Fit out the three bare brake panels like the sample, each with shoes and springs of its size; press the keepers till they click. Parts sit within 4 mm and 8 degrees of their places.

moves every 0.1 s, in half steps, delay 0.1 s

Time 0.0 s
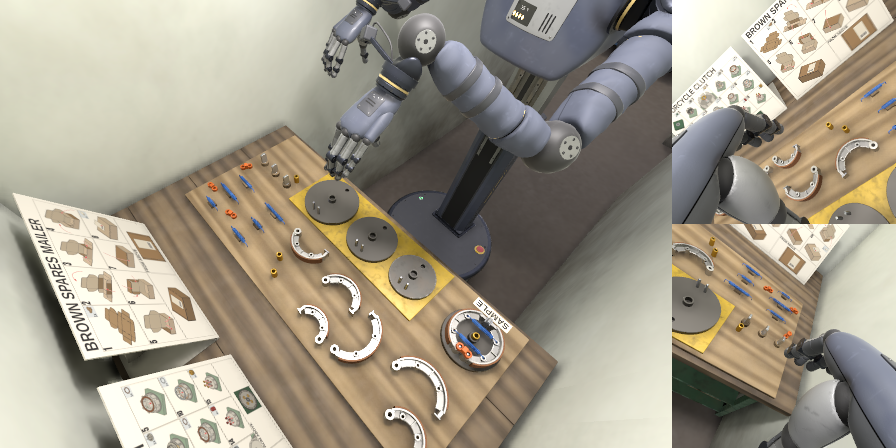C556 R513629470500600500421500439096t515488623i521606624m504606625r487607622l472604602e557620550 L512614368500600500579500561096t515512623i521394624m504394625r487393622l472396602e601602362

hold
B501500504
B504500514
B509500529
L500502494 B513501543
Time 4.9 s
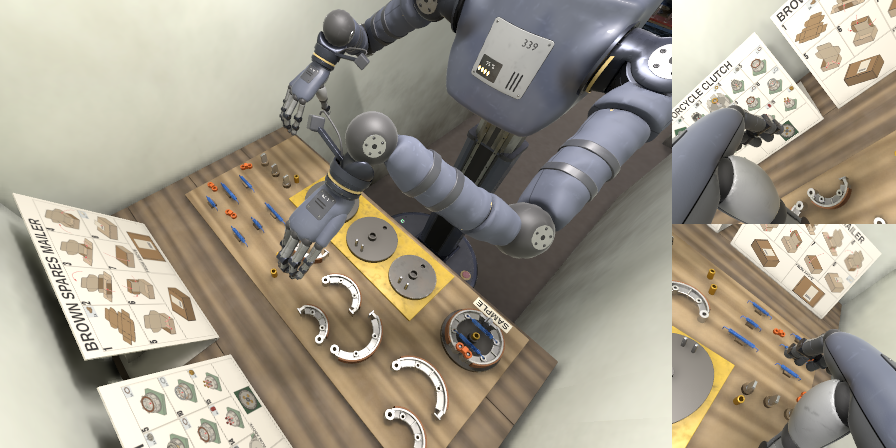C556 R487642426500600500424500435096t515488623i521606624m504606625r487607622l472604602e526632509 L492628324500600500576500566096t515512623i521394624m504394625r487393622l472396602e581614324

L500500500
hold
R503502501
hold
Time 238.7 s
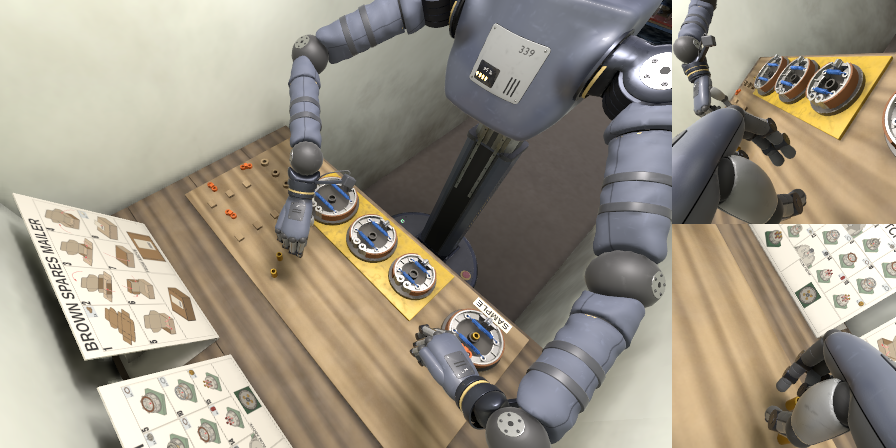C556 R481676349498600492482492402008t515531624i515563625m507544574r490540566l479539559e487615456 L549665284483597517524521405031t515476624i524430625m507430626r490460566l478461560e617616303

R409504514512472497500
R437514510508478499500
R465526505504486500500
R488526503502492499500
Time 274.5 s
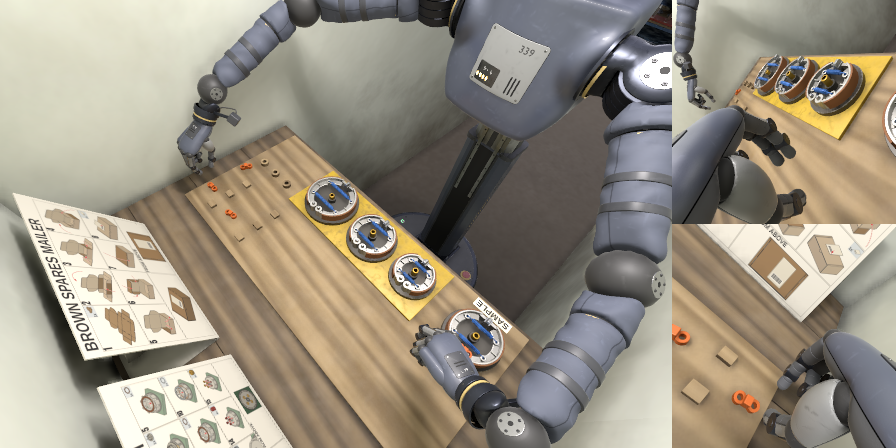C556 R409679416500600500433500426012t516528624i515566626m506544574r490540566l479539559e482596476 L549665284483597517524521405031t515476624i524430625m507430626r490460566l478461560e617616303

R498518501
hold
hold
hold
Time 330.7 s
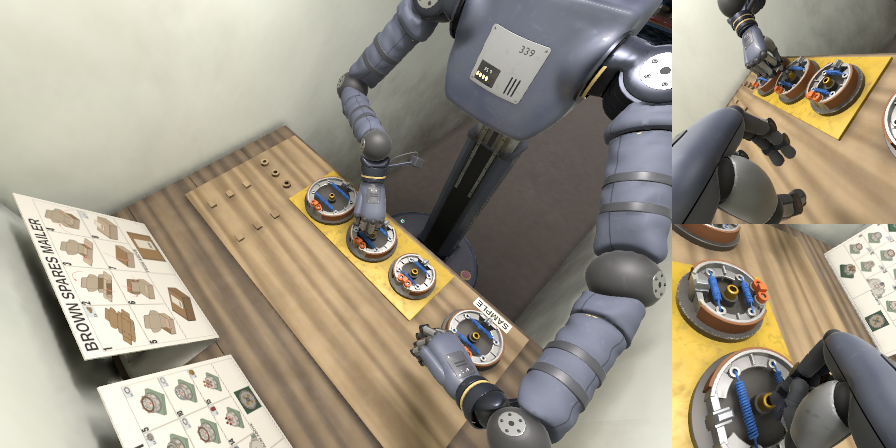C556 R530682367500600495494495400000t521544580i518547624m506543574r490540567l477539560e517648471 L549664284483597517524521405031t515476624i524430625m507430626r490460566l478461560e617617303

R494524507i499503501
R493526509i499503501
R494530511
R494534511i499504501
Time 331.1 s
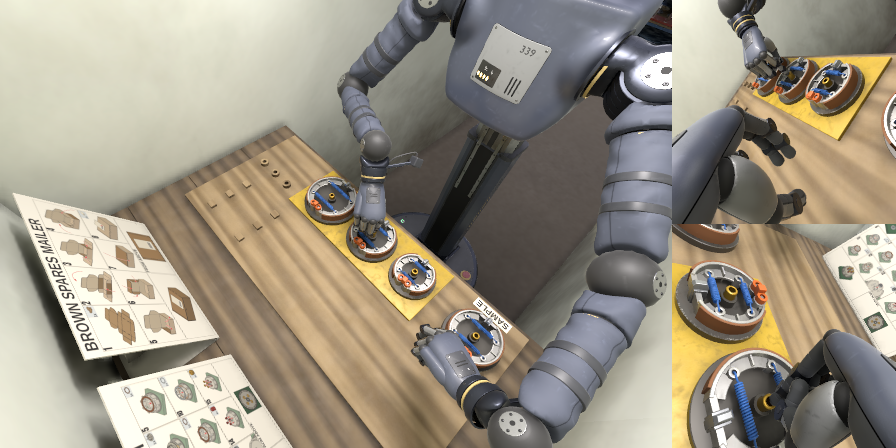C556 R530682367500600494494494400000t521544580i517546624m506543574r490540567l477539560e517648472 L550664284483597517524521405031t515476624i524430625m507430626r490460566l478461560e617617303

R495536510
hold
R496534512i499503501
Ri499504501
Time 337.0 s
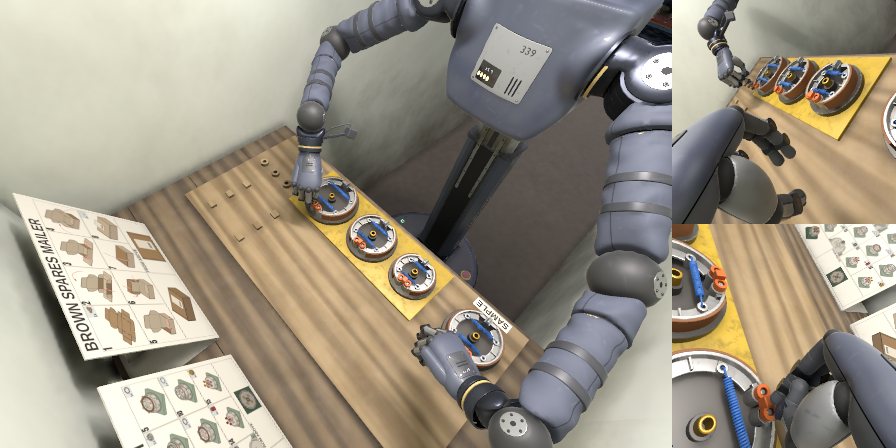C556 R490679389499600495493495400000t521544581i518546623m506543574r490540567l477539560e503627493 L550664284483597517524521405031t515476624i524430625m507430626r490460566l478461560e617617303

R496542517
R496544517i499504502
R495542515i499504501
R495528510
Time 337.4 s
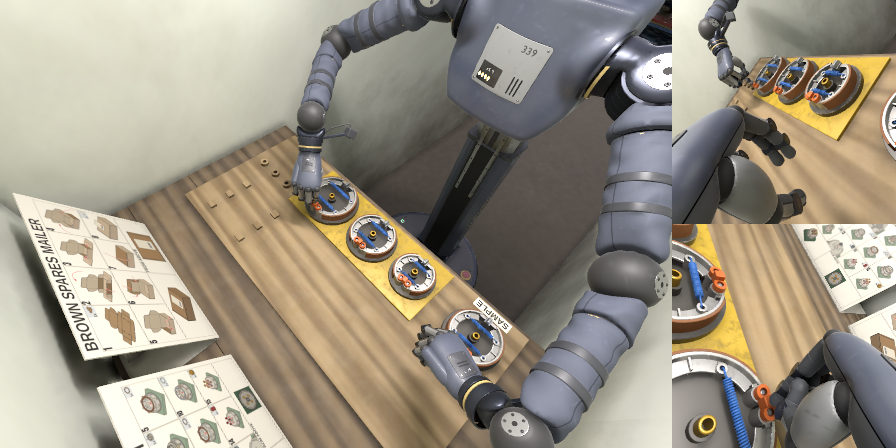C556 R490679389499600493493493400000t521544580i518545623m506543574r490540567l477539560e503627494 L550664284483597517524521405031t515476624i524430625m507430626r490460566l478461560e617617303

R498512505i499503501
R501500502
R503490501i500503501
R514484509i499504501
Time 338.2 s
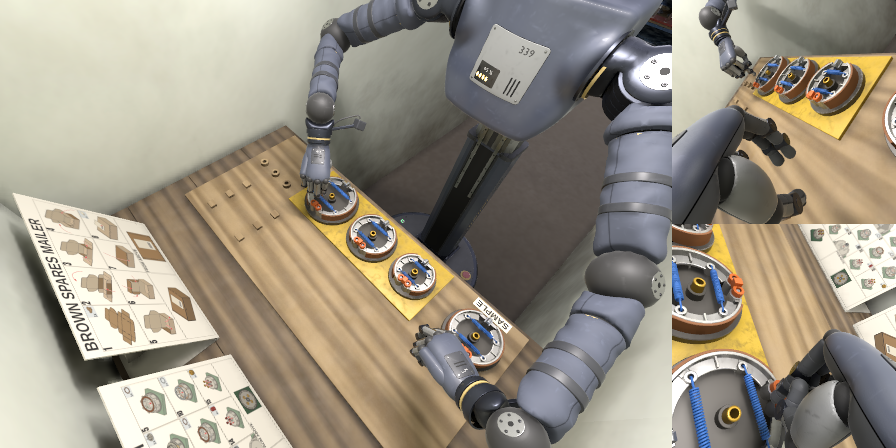C556 R497677395499600497493497400000t521544581i517549625m506543574r490540567l477539560e504624499 L549665284483597517524521405031t515476624i524430625m507430626r490460566l478461560e617617303

R523528521
R509520507
R503508501
hold
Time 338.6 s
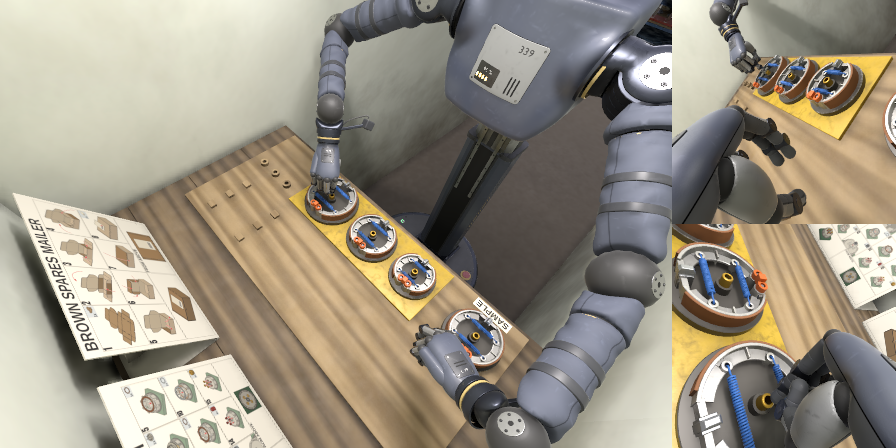C556 R502681399500600497493497400000t521544581i517548624m506543574r490540567l477539560e507623504 L549665284483597517524521405031t515476624i524430625m507430626r490460566l478461560e617617303

hold
R501502504
R501506504
R501508502
R501510502
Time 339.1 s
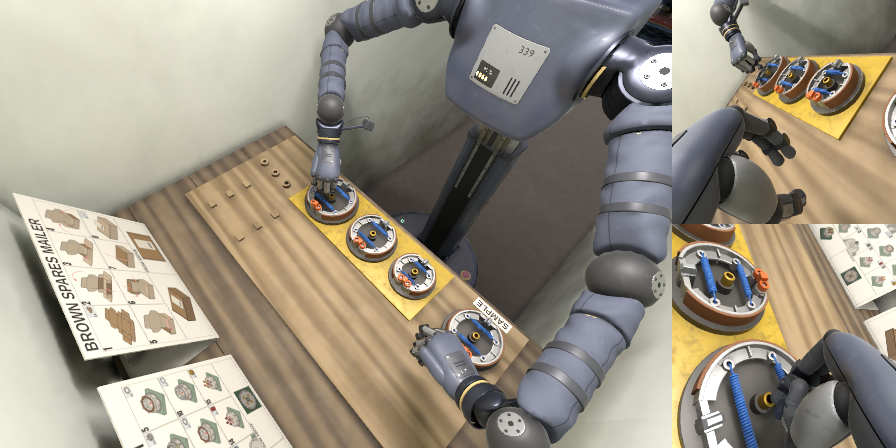C556 R502681399500600497493497400000t521544581i517548624m506543574r490540567l477539560e507623504 L549665284483597517524521405031t515476624i524430625m507430626r490460566l478461560e617617303

R498510501
R496510501
R496512501i499503501
R495514504
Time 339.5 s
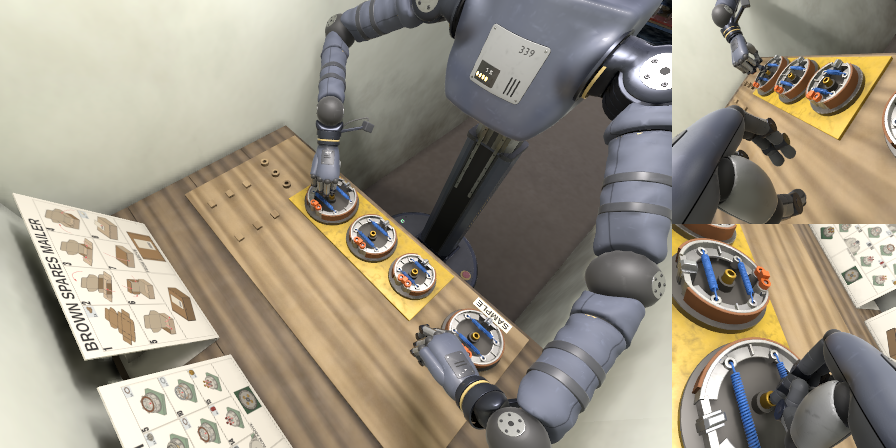C556 R502683399500600496493496400000t521544581i518547624m506543574r490540567l477539560e508623504 L549665284483597517524521405031t515476624i524430625m507430626r490460566l478461560e617617303

R494518507502500499500
R495522509i499504502
R495524509
R495526510i499504502
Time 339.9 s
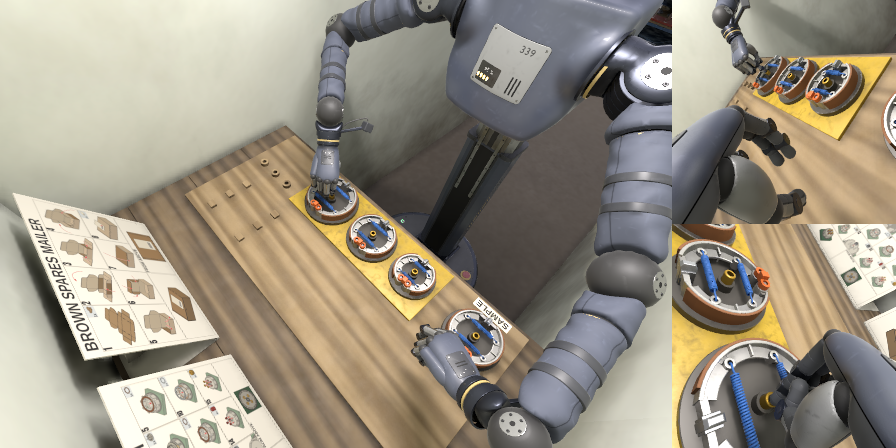C556 R502683399500600495493495400000t521544581i518545623m506543574r490540567l477539560e508623504 L550664284483597517524521405031t515476624i524430625m507430626r490460566l478461560e617617303

R495528510i499504501
hold
Ri499504501
Ri499508502
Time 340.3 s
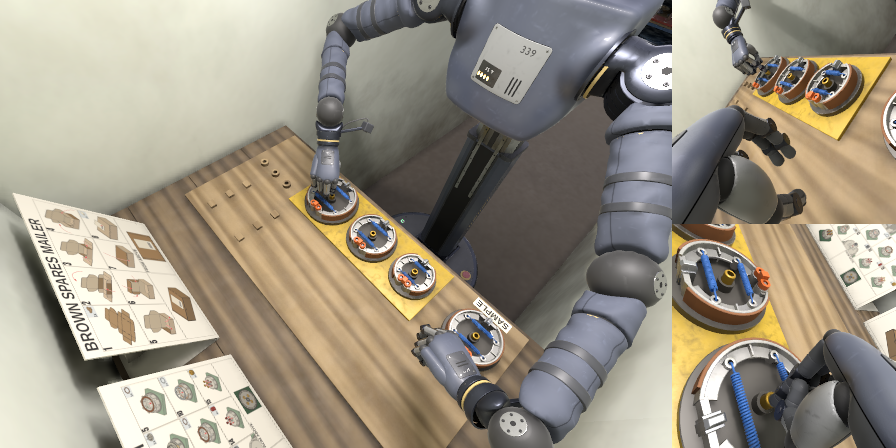C556 R502683399500600495493495400000t521543580i518544623m506543574r490540567l477539560e508623504 L550665284483597517524521405031t515476624i524430625m507430626r490460566l478461560e617617303

Ri499507502
hold
R495524509i498508502
R495518509
R495508509i498509503
R498498505
R501486502i499507502
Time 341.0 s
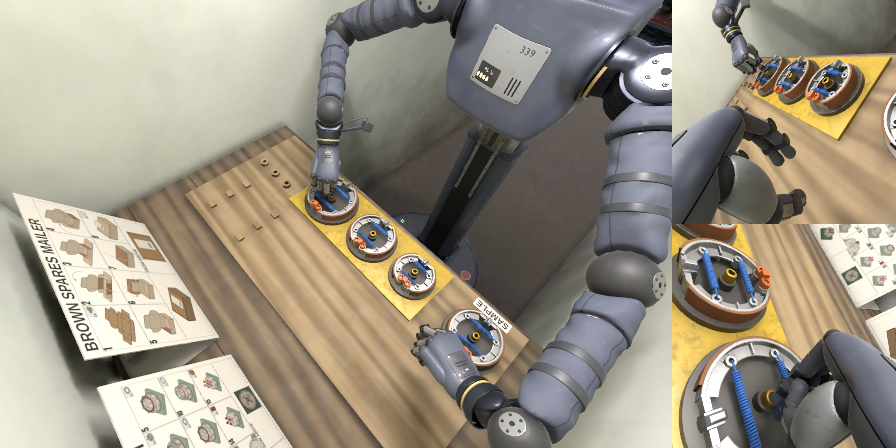C556 R502683400500600496493496400000t521544581i517548624m506543574r490540567l477539560e507623504 L549665284483597517524521405031t515476624i524430625m507430626r490460566l478461560e617617303

R500470500500496500500i499505501
R496458501498488501500i500498499
R479454506497472503500i500497499
R458456512495458504500
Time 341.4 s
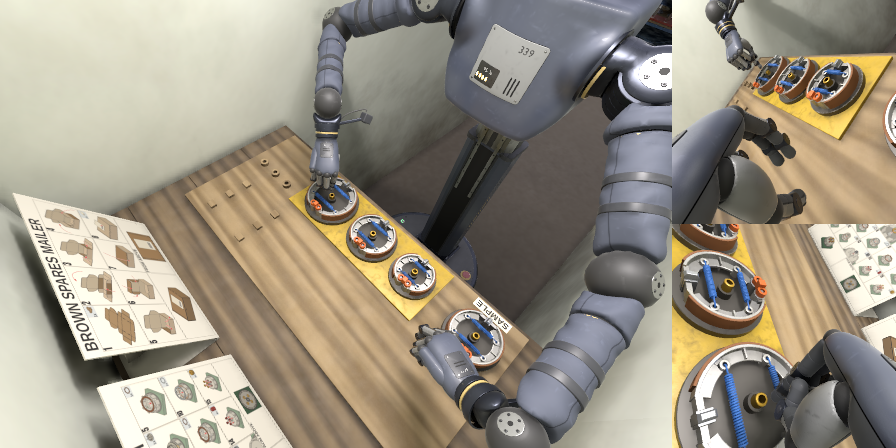C556 R501676400500600496500496400000t521544581i517548625m506543574r490540567l477539560e505619505 L549664284483597517524521405031t515476624i524430625m507430626r490460566l478461560e617617303

R436464517493452503500
R426472519492448501500
R422480520490446502500
R421484518490446502500
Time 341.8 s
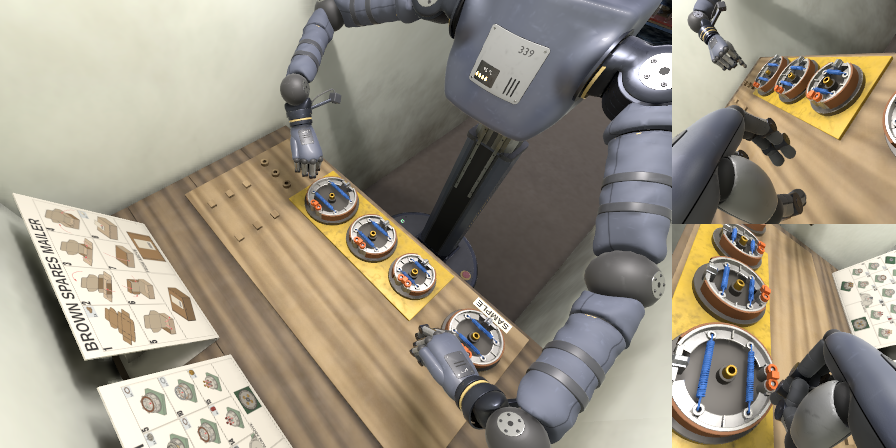C556 R487669404500600491535491407000t521544580i517547624m506543574r490540567l477539560e500610505 L549665284483597517524521405031t515476624i524430625m507430626r490460566l478461560e617617303

R421488518489446500500
R421492518491446499500
R419492519491448499500
R419492519491448499500
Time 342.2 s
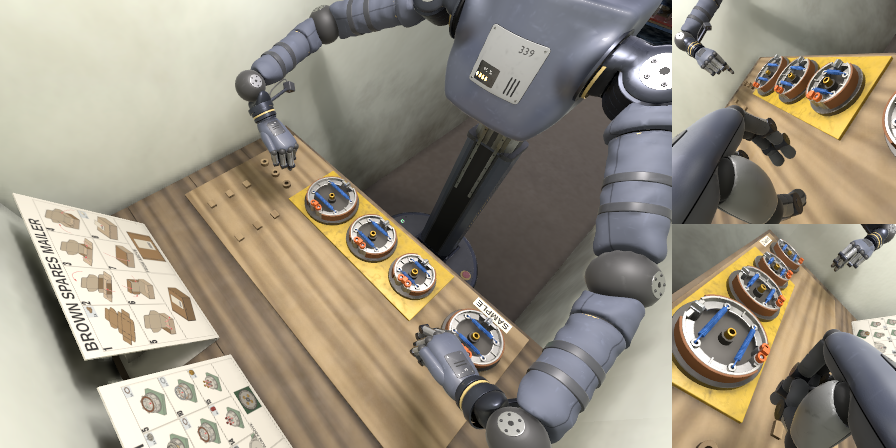C556 R470666408505599484568485429000t521544580i517547624m506543574r490540567l477539560e496615495 L549665284483597517524521405031t515476624i524430625m507430626r490460566l478461560e617617303

R427494518493452498500
R437496514495458498500
R452496510497466499500
R467496509500476500500
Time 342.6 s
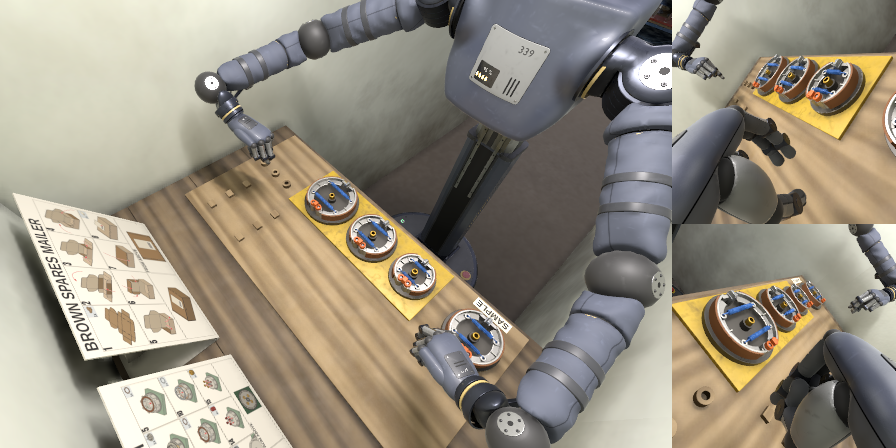C556 R456665412513597480587479456000t521544580i517547624m506543574r490540567l477539560e489615476 L549665284483597517524521405031t515476624i524430625m507430626r490460566l478461560e617617303

R481500507503488501500
hold
hold
hold
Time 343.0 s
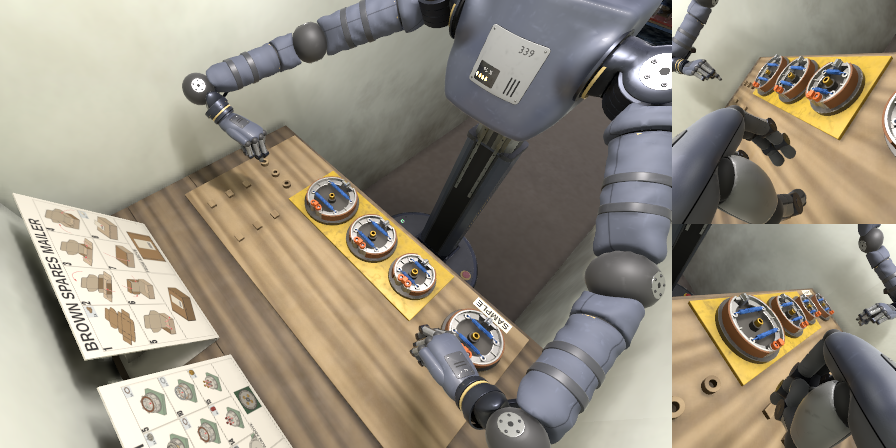C556 R453664413515597481590479463000t521544580i517547624m506543574r490540567l477539560e486613468 L549665284483597517524521405031t515476624i524430625m507430626r490460566l478461560e617617303

R500500500500500500500
Rt499500508i499510503m500500505
Rt498492529i497528505m499502521r500499513l501498505
Rt495467543i499543503m498522542r499509538l501501526
Rt495449534i503547498m498555545r498545554l497525546
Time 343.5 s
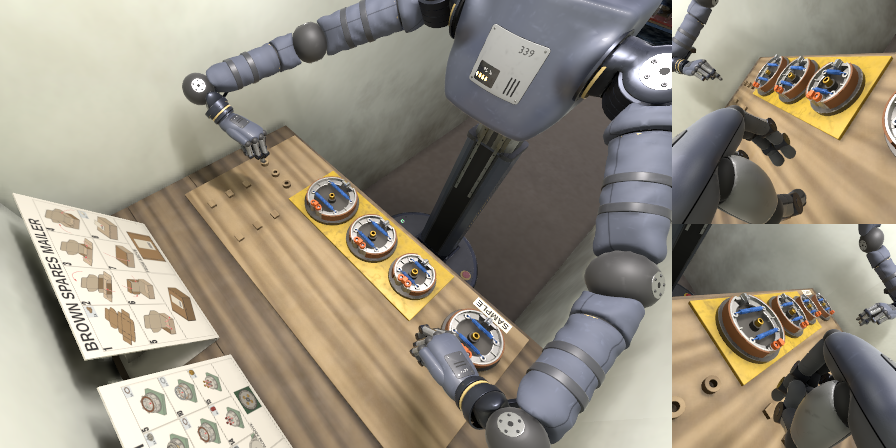C556 R452664413515597481590479463000t520544590i516557627m506543581r490539569l478538561e486613468 L549665284483597517524521405031t515476624i524430625m507430626r490460566l478461560e617617303

Rt496453516i503532496m499554530r498562541l493560539
Rt498471500i502519495m500538509l493558519
Rt500488498i503507498m500519500r500528501l497540498
Rt500496499r500513498l500517493
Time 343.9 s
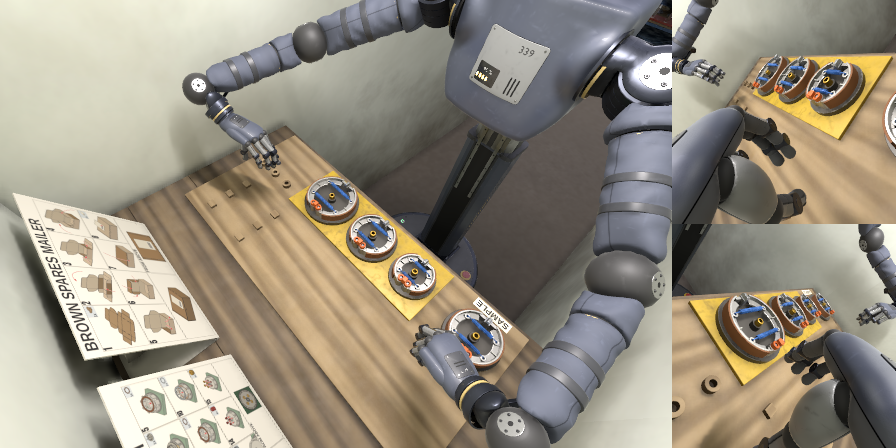C556 R452664413515597481591479463093t515492624i518602625m504597626r488594623l472587609e486613468 L549665284483597517524521405031t515476624i524430625m507430626r490460566l478461560e617617303

Rl501509496
hold
hold
hold
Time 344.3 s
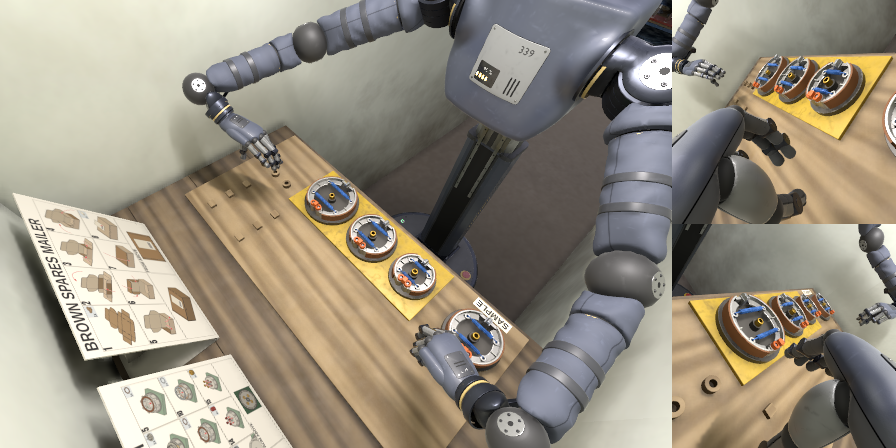C556 R452664413515597481591479463096t515488623i521606624m504606626r488607622l472603603e486613468 L549665284483597517524521405031t515476624i524430625m507430626r490460566l478461560e617617303

hold
hold
hold
hold
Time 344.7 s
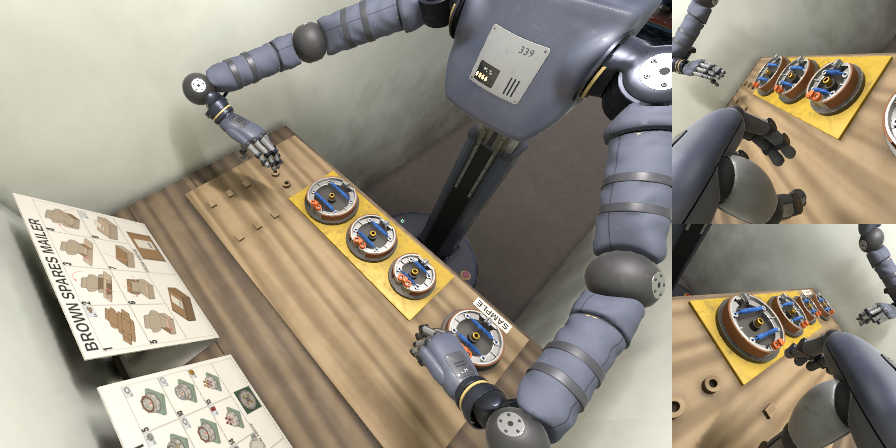C556 R452664413515597481590479463096t515488623i521606624m504606626r488607621l472604602e486613468 L549665284483597517524521405031t515476624i524430625m507430626r490460566l478461560e617617303

hold
hold
hold
hold
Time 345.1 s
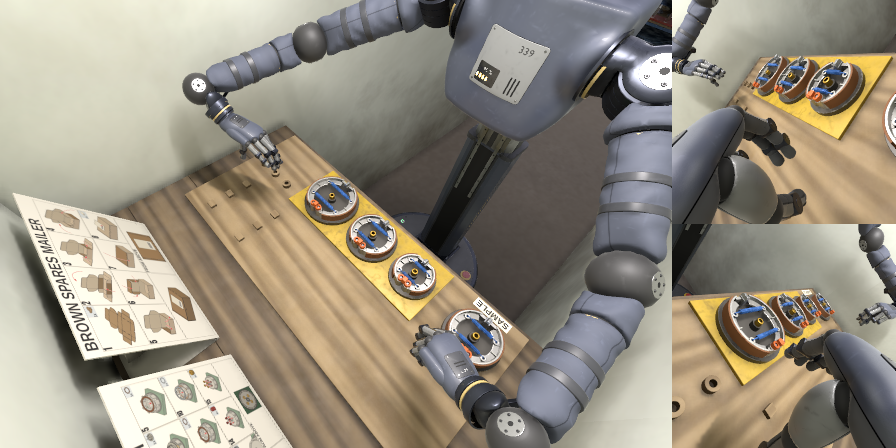C556 R452664413515597481590479463096t515488623i521606624m504606626r488607621l472604602e486613468 L549665284483597517524521405031t515476624i524430625m507430626r490460566l478461560e617617303

done
